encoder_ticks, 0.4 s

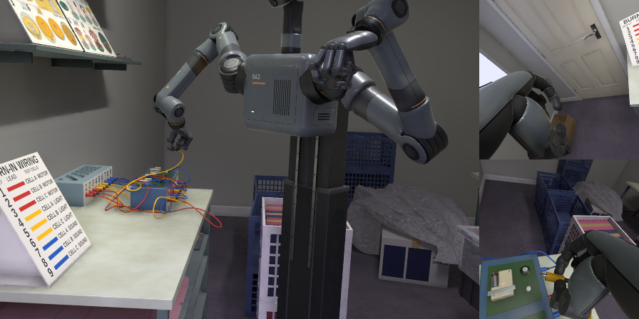R joints 54 142 -110 125 -109 68 -2, 85 -581 1008, 12 -33 -94, -98 -18 -7, 0, tips 17 34 107, 25 54 109, 6 45 63, -14 43 56. L joints -7 56 56 136 81 -99 13, 392 440 1297, 20 -2 -98, -97 11 -20, 10, tips 18 -28 107, 26 -65 109, 6 -44 75, -13 -40 67. Torso joints 770. Base. Camera 1235 1110 1307, -66 -74 -16, -75 66 4
2666,3667,795,3467,804,2822,2031,0,17,34,107,25,54,109,6,45,63,-14,43,56,1966,2691,2687,3599,2966,924,2191,10,18,-28,107,26,-65,109,6,-44,75,-13,-40,67,770,0,0,2048

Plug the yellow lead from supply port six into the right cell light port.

2465,3549,709,3476,518,2560,2216,0,20,46,101,24,43,101,6,45,63,-14,43,56,1967,2692,2686,3599,2967,924,2193,10,17,-28,107,25,-65,108,6,-44,74,-13,-40,66,769,0,0,2048
